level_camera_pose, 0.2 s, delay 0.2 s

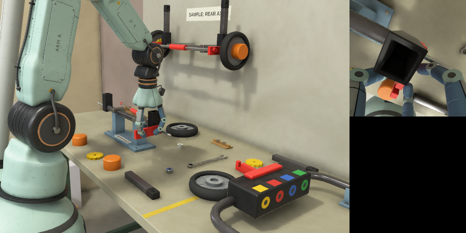R -82 318 1016, 0 100 6, 55 5 -84, 37, tips 0 -29 146, 22 13 146, -22 13 147. Base. Camera 422, 1 25 97, 100 -2 0
R480579504500600506555505416037t500500500i500500500m500500500 B500500500

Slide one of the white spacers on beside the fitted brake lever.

R480573504500600506555505416038t500501500i501500500m500501500
